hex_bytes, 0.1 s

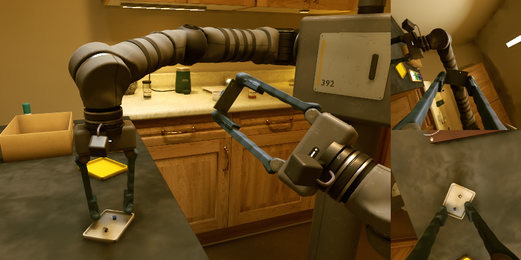R -155 308 492, 0 100 0, -94 0 -35, 42. L 61 91 436, -66 -35 67, 52 -85 6, 48. Camera 345, 0 30 95, 100 -1 0

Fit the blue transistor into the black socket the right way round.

7FF8008178008007F2DC7800800800800800800AF1
